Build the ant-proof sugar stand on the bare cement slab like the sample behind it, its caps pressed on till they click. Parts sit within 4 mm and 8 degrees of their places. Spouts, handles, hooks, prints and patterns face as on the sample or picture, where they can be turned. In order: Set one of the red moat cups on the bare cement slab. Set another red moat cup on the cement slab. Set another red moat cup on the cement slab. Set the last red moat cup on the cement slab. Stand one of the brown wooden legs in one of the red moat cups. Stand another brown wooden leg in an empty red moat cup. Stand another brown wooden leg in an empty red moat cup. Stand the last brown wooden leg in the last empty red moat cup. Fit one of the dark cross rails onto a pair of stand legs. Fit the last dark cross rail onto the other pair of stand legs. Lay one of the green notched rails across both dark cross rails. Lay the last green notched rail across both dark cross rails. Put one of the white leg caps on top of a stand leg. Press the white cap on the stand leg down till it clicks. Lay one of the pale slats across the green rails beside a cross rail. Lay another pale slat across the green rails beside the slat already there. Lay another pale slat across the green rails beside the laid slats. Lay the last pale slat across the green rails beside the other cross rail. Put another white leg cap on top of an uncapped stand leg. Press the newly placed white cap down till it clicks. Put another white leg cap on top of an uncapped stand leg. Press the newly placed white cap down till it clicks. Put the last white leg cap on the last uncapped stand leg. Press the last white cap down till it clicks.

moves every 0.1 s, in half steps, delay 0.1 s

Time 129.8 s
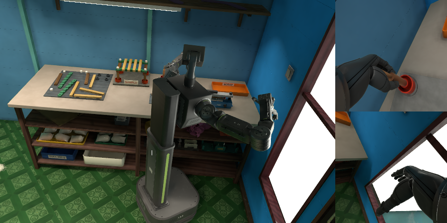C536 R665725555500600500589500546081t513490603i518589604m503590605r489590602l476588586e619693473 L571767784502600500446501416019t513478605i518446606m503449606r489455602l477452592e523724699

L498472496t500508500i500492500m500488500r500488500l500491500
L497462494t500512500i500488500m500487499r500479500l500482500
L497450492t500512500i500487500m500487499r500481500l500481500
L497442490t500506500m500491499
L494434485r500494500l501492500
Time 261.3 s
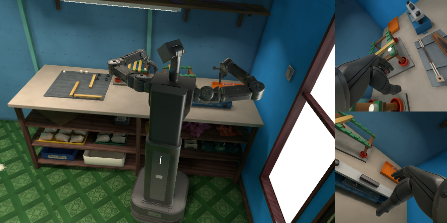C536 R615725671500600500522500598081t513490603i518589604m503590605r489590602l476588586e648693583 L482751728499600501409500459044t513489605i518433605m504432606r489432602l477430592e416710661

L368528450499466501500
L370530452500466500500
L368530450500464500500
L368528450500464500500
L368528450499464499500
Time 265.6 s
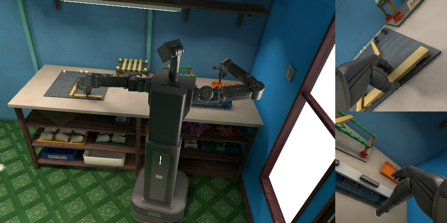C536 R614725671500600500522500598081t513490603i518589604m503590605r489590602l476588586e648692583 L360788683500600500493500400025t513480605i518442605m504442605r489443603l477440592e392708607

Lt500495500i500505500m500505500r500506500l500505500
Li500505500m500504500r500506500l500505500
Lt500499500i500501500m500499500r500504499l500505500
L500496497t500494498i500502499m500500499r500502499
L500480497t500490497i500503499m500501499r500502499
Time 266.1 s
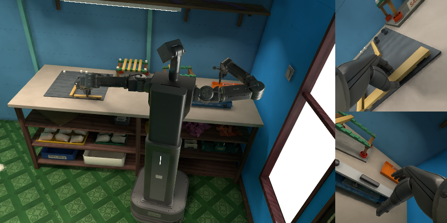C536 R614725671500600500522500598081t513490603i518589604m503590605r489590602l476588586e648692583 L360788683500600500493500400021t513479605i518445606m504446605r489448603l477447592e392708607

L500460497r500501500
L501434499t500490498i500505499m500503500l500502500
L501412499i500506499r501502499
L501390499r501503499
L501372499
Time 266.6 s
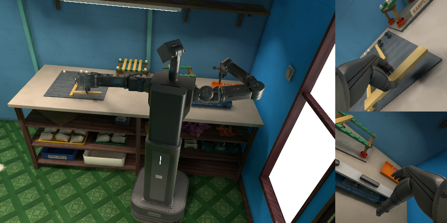C536 R614725671500600500522500598081t513490603i518589604m503590605r489590602l476588586e648692583 L360776684500600500493500400019t513477605i518445606m504446605r489447603l477449592e392705604

L501366499501500499500
L501370496
L501384496
L501404499
L501436499
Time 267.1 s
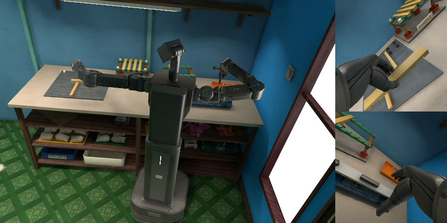C536 R614725671500600500522500598081t513490603i518589604m503590605r489590602l476588586e648692583 L360748683500600500493500400019t514477605i518445606m504446605r490448603l477450592e393697597

hold
hold
hold
hold
B500500497
B498501489
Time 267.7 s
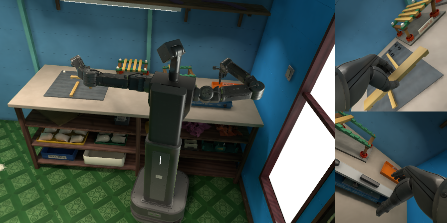C536 R614725671500600500522500598081t513490603i518589604m503590605r489590602l476588586e648692583 L360745684500600500493500400019t514477605i518445606m504446605r490448603l477450592e393696597

B496503476
B494504464
B493506453
B492507444
B491508435
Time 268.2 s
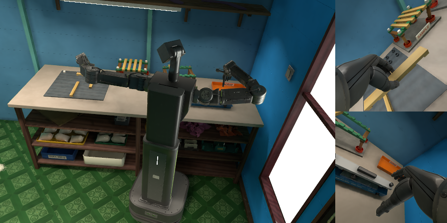C536 R623725656500600500534500594081t513490603i518589604m503590605r489590602l476588586e644692561 L371744700500600500481500402019t514477605i518445606m504446605r490448603l477450592e394696613

B490508429
Lt499491497r500501500 B489509425
B489509424
B489509424
B489508426
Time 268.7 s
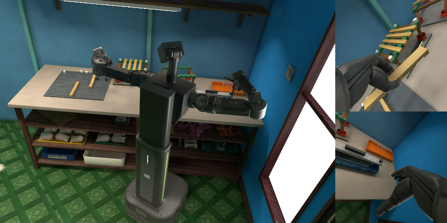C536 R633725624500600500556500583081t513490603i518589604m503590605r489590602l476588586e633692530 L401745728500600500457500410019t513477604i518445606m504446605r490447603l477450592e400696635

B490508430
B491508437
B492507445
B493505455
B495503466
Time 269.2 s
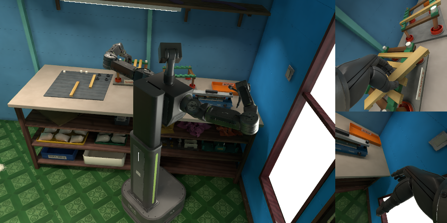C536 R636725587500600500576500565081t513490603i518589604m503590605r489590602l476588586e609692495 L439745750500600500435500424019t513477604i518445606m504446605r490447603l477450592e415696661

B497502478
B499501490
hold
hold
hold
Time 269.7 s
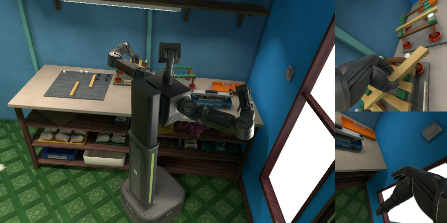C536 R635725580500600500579500561081t513490603i518589604m503590605r489590602l476588586e605692491 L448745753500600500431500428019t513477604i518445606m504446605r490447603l477450592e418696665

hold
L522498497500504500500
L548498499500510500500
L578498503500516500500
L596496504500520500500
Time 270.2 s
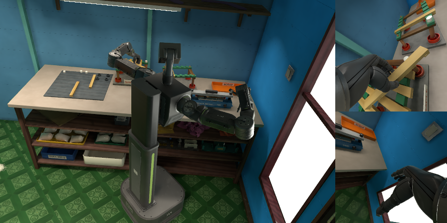C536 R635725580500600500579500561081t513490603i518589604m503590605r489590602l476588586e605692491 L452745753500600500428500430019t513477604i518445606m504446605r490447603l477450592e419696666

L616496503500524500500
L628496504500528500500
L636498504502532500500
L640498504502536500500
L640498504500536498500m500503498r500503499
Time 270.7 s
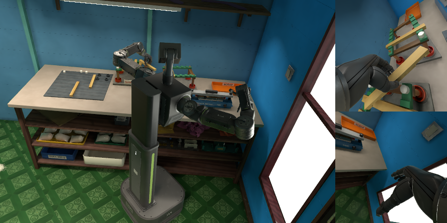C536 R635725580500600500579500561081t513490603i518589604m503590605r489590602l476588586e605692491 L478744754500600500416500445019t513477604i518445606m504446605r490447603l477450592e426698675

L640496502500536498500
L640496502500536498500
L640496502502536500500
L640498504502536500500
L640500504502534500500
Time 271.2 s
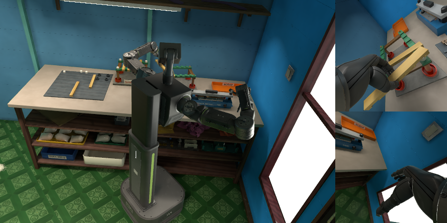C536 R635725580500600500579500561081t513490603i518589604m503590605r489590602l476588586e605692491 L508744756500600500405500470019t513477604i518446606m504446605r489448603l477450592e442705688

L638504504500532498500
L630510502500528500500
L606520502500522500500e605510524
L578530501502516500500
L546532499
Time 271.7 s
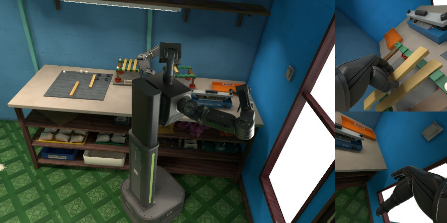C536 R635725580500600500579500561081t513490603i518589604m503590605r489590602l476588586e605692491 L535747757500600499400500491019t513477604i518446606m504446605r489448603l477450592e467710698

L522530497
L506522498
hold
hold
hold
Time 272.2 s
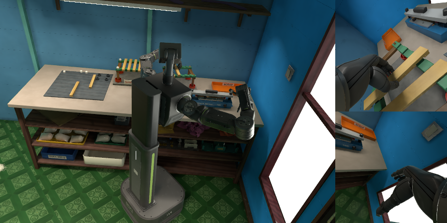C536 R635725580500600500579500561081t513490603i518589604m503590605r489590602l476588586e605692491 L539752757500600500400500493019t513477604i518446606m504446605r489448603l477450592e472712698

hold
L498500498500502496500
L498504498500504494500
L498510498500504494500
L498514498
L498514498
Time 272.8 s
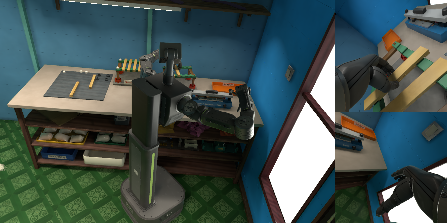C536 R635725580500600500579500561081t513490603i518589604m503590605r489590602l476588586e605692491 L539754757503600500400503495019t513477604i518446606m504446605r489448603l477450592e472713698

L498510498
L498506498
hold
hold
hold
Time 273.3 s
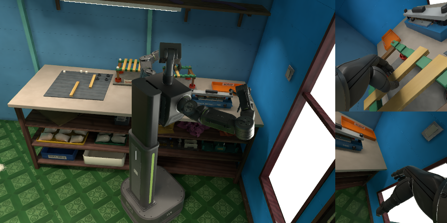C536 R635725580500600500579500561081t513490603i518589604m503590605r489590602l476588586e605692491 L539756757503600500400503495019t513478604i518446606m504446605r489448603l477450592e472714698

Lt500496499i500503499m500501500r500501500
L498500498t501500500i500501500m500501500r500501500
Lt500501500i500499500m500499500r500499500l500499500
L498498498t500501500i500498500m500498500r500498500l500498500
L498492498t500502500i500497500m500497500r500497500l500497500
L500484498t500503500i500497500m500497500r500496500l500496500
L500474498t499504500i500494500m500495500r500491499l500492500
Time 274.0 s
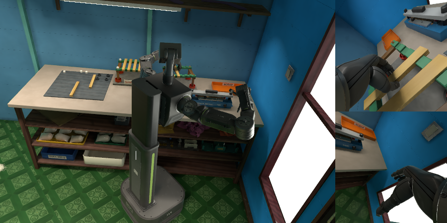C536 R635725580500600500579500561081t513490603i518589604m503590605r489590602l476588586e605692491 L539756757503600500400503495023t513480604i518444606m503444605r489446603l477448592e472714698

L500464498m500495500l500491500
L498456498r500495499l500491500
L498454498i500499499l500495500
L498464498
Li500501500
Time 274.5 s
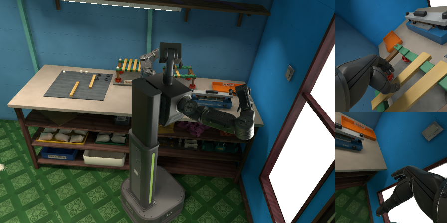C536 R635725580500600500579500561081t513490603i518589604m503590605r489590602l476588586e605692491 L539749757503600500400503495032t513483604i518438606m503439605r489438602l477437592e472711698

hold
Lt500499500
hold
hold
B500500503
B500501513
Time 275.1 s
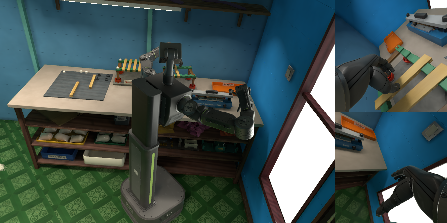C536 R635725580500600500579500561081t513490603i518589604m503590605r489590602l476588586e605692491 L539746757503600500400503495031t513483604i518439606m503439605r489438602l477437592e472711698

B500503528
B499505543
B499506554
B499507563
B499507570
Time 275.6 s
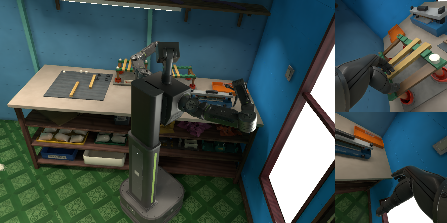C536 R631725600500600500570500572081t513490603i518589604m503590605r489590602l476588586e612693505 L510746762503600500402503481031t513483604i518439606m503439605r489438602l477437592e456711695

B498508573
B498508572
L499498496 B499507569
B499506563
B499506553
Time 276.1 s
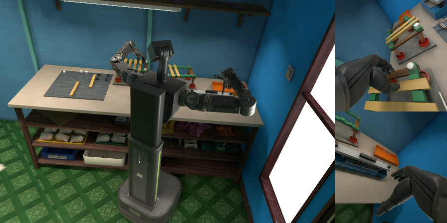C536 R613725639500600500546500589081t513490603i518589604m503590605r489590602l476588586e623692546 L451747760503600501411503454031t513483604i518439606m503439605r489438602l477437592e415711678

L502498496500500500500 B499505541
B499503528
B500501513
hold
hold
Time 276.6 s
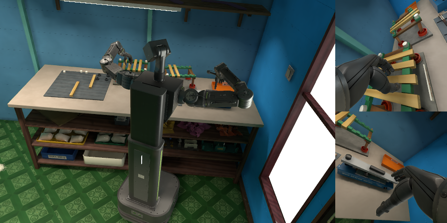C536 R605725650500600500538500593081t513490603i518589604m503590605r489590602l476588586e623692558 L433747756503600501416503446031t513483604i518439606m503439605r489438602l477437592e405711671

hold
hold
hold
L477498487500488500500t500505500i500495500m500495500r500496500l500495500
L457498479500476500500t500506500i500494500m500494500r500494500l500494500
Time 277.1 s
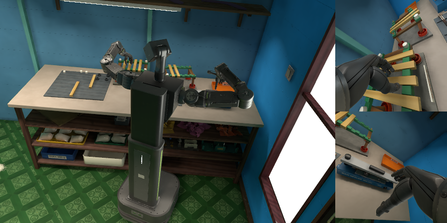C536 R605725650500600500538500592081t513490603i518589604m503590605r489590602l476588586e623692558 L433747755503600501417503445033t513483604i518438606m503438605r489437602l477436592e404711671

L436498470500466500500
L425498465500458500500
L422498463500454500500
L422500463498452499500
L425498465498452499500
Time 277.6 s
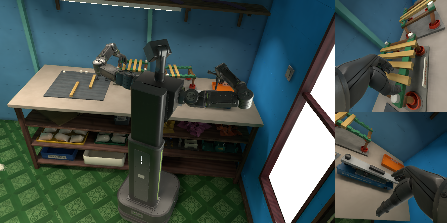C536 R605725650500600500538500592081t513490603i518589604m503590605r489590602l476588586e623692558 L418747749502600502437503423043t513488604i518433605m503433605r489432602l477431592e391709658

L427500466498452499500
L428500467500452500500
L428504467500452500500
L430506468500452500500
L430510468500452500500
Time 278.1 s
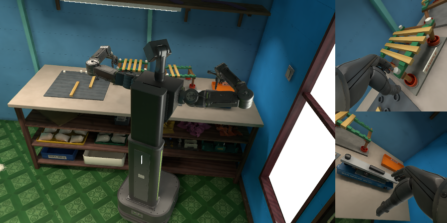C536 R605725650500600500538500592081t513490603i518589604m503590605r489590602l476588586e623692558 L402747742502600502468503405043t513488604i518433605m503433605r489432602l477431592e383705646

L433514468500452500500
L434518469500452500500
L434522469497450501500
L434524469497450501500
L436524470499450502500
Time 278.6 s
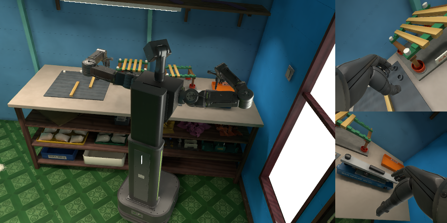C536 R605725650500600500538500592081t513490603i518589604m503590605r489590602l476588586e623692558 L389751737501600502500502400043t513488604i518433605m503433605r489432602l477431592e380702639

L436526470500452500500
L436526470500452500500
L435526472500452500500
L433526471500450500500
L433526471499450502500
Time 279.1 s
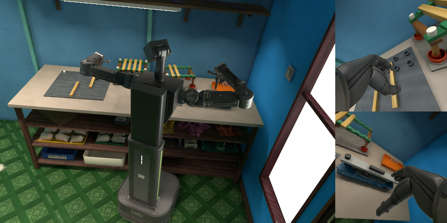C536 R605725650500600500538500592081t513490603i518589604m503590605r489590602l476588586e623692558 L375757731501600502535501406043t513488604i518433605m503433605r489432602l477431592e378700634

L434526469499450502500e497504493
L436526470499452502500
L436526470500452500500
L434528469500452500500
L433528468500450500500
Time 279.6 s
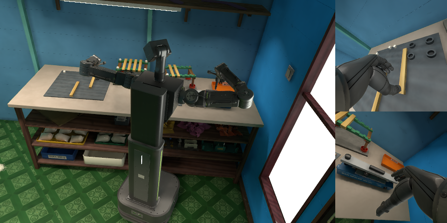C536 R605725650500600500538500592081t513490603i518589604m503590605r489590602l476588586e623692558 L361763725500600502566501425043t513488604i518433605m503433605r489432602l477431592e378700633

L430528468499450502500
L430528468497452501500
L428530467497452501500
L427530466499452502500
L425530465500450500500
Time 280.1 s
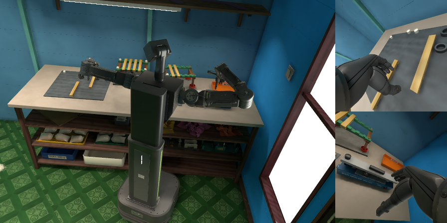C536 R605725650500600500538500592081t513490603i518589604m503590605r489590602l476588586e623692558 L346770718500600500589500454043t513488604i518433605m503433605r489432602l477431592e379701636

L420532465500450500500
L419536463499452502500
L427538466499458502500
L439538472499466502500
L458536480499478502500
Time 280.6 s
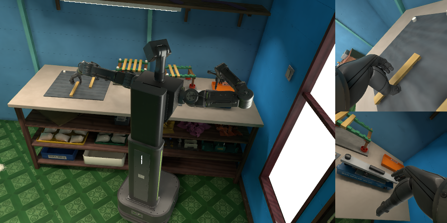C536 R605725650500600500538500592081t513490603i518589604m503590605r489590602l476588586e623692558 L328779711501600500599499489043t513488604i518433605m503433605r489432602l477431592e382707644

L475530486501486503500
L488518492
hold
hold
L501498498500500500500
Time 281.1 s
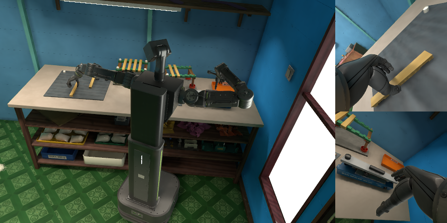C536 R605725650500600500538500592081t513490603i518589604m503590605r489590602l476588586e623692558 L325783710500600500600500495043t513488604i518433605m503433605r489432602l477431592e384710647

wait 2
L501512498t500494500i500505500m500505500r500505500l500505500
L502524497501500498500
L502528497i500505500
L501524498t500496500i500506500m500505500r500505500l500505500
L501514498t500496500i500506500m500504500r500505500l500505500
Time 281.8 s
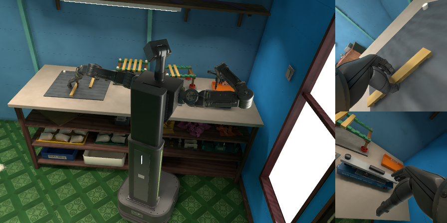C536 R605725650500600500538500592081t513490603i518589604m503590605r489590602l476588586e623692558 L325786710500600500600500495033t513483604i518438606m503437605r489437602l477436592e384712648

Li500506500m500504500l500505500
Lt500496500i500506500m500504500r500505500l500505500
Lt500496500i500506500m500504500r500504500l500505500
Lt500496500i500506500m500504500r500504500l500505500
Lt500501500i500501499m500504500r500504500l500505500
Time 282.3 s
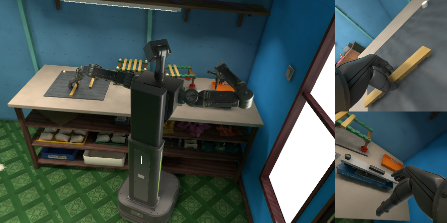C536 R605725650500600500538500592081t513490603i518589604m503590605r489590602l476588586e623692558 L325788710500600500600500495021t513479605i518446606m503444605r489444602l477444592e385713649

Lm500504500r500504500l500506500
L501494498m500505500r500504500l500506500
L501478498m500505500r500505500l500506500
L501458498t500495499i499501500m500499500l500501500
L501434496t500489498i499503499m500500499
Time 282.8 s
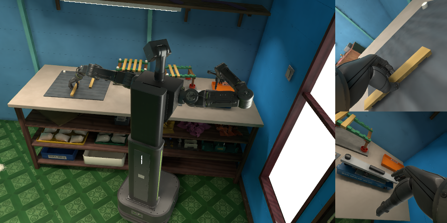C536 R605725650500600500538500592081t513490603i518589604m503590605r489590602l476588586e623692558 L325786710500600500600500495021t513481605i518446605m503449606r489450602l476452592e385713648

L502412497t500487497i499504499
L502388497t500489498m500502499
L501372498i500506499m500503499r501502499
L499366497t499491498
L499372497
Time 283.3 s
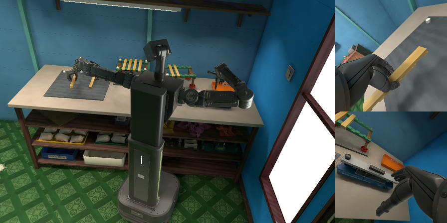C536 R605725650500600500538500592081t513490603i518589604m503590605r489590602l476588586e623692558 L325766710500600500600500495019t514478605i517446605m503448605r489450602l476450592e381705642

L499384497m500502499
L501402498
L501436496
L502468497
hold
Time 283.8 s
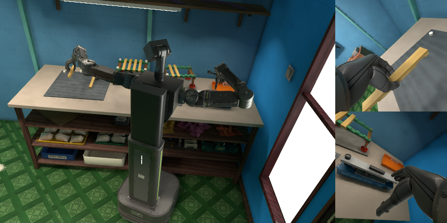C536 R605725650500600500538500592081t513490603i518589604m503590605r489590602l476588586e623692558 L325745710500600500600500495019t513479605i517446605m503448605r490450602l476450592e379701638

L501496498
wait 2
B500499497
Lt498490498 B501497487
B503494472
B504492458
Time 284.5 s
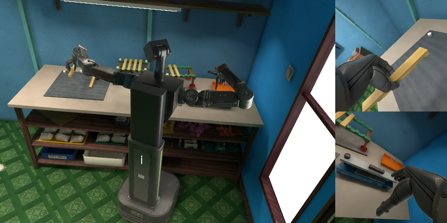C536 R608725647500600500541500591081t513490603i518589604m503590605r489590602l476588586e624692552 L329745714501600500600499492019t513479605i517447605m503448605r490450602l476450592e384701643

B505489446
B506487437
B506485431
B506485428
B506485428
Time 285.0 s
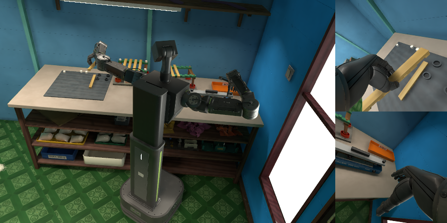C536 R629725619500600500560500580081t513490603i518589604m503590605r489590602l476588586e623692522 L372745747501600500595500470019t512479605i517447605m503448605r490450602l476450592e410701666

B506485431
B505486437
B505489446
B504492458
B503494471
